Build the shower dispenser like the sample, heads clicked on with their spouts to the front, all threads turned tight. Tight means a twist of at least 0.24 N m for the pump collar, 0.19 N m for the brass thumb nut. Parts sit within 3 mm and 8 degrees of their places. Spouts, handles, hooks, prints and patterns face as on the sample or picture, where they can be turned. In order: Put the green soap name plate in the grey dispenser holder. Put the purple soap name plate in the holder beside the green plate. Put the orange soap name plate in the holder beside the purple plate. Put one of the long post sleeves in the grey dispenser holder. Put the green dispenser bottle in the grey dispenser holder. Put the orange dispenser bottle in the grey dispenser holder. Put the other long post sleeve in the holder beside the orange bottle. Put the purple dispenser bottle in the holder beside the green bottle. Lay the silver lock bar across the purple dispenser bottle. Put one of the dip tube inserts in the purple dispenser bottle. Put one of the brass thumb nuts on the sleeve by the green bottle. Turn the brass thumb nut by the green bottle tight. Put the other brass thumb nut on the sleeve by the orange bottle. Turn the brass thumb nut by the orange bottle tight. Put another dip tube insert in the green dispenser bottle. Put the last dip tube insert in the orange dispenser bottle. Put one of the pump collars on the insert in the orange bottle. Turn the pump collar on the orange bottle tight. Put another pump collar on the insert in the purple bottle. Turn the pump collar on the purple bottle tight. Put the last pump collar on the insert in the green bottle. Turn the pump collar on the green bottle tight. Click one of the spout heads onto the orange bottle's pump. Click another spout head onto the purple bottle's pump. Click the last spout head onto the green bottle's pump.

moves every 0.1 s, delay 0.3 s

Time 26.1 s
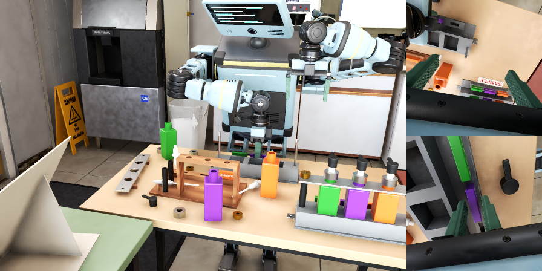C521 R549637560500600499527500596025e476572581 L585578544501600500597499475110e658546560

R494482493500528500500 L534499492
R490485488501535500500 L536500492
R488488485501538500500 L531500492
R486491484501539500500e494492502 L524500494
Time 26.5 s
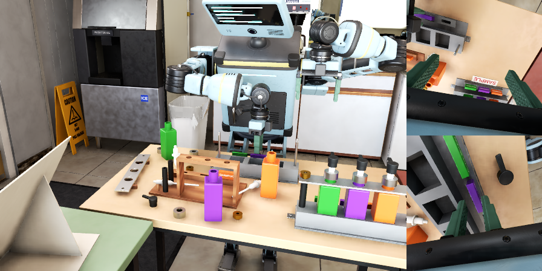C521 R548630558500600499551501586025e475567581 L597578541500600500597500475110e666545566

R485492483500539500500 L517500496
R485492482500539500500 L510500497
R485493482500539500500 L504500498
R484495481500539500500e495496502 L501500499500500500500
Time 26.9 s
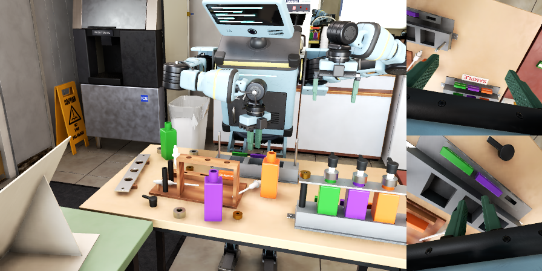C521 R542625551500600499590500544025e472564582 L608578539500600500597500475110e673549570

R484495480500539500500e496494502
R484495480500539500500e498495501
R484496481501539500500e498497501
R484497481501539500500e498498501
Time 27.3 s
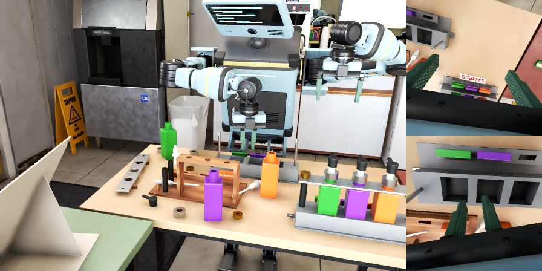C521 R536622543500600499599500487025e470563583 L609578538500600500597500475110e674549570

R484497481500539501500e499497501
R485497482500539501500e502498499
R486498482500539500500e501497500
R486500483500539500500
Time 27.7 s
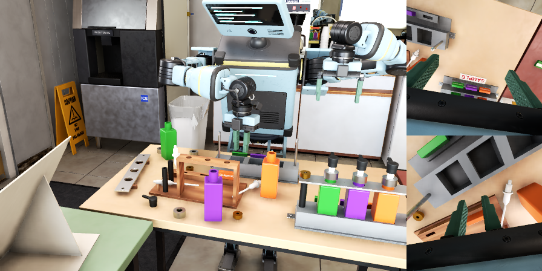C521 R529621535500600500575500434025e469562584 L609578538500600500597500475110e674549570

R486500483500539500500 L500500500
R487503484500538501500
R489505487500535501500
R491507490500531500500
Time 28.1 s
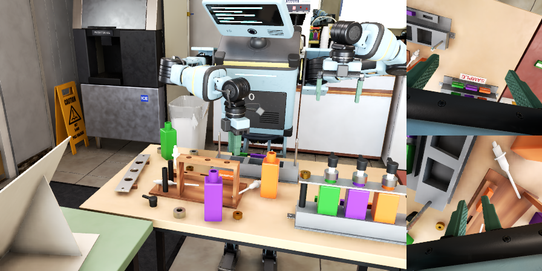C521 R523620528500600500526500403025e470561583 L609578538500600500597500475110e674549570

R494508493499526500500e501502499
R496509495499520500500e501502499
R499507497500512500500e501503500
R499507500500505500500e500501500
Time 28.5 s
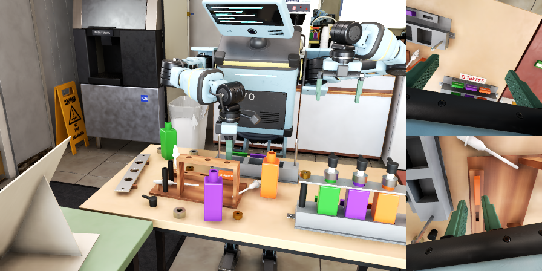C521 R519623523500600500479500402025e471563583 L609578538500600500597500475110e674549570

R500504500e500501500
R500501500
R500500500500500500500
R500500500
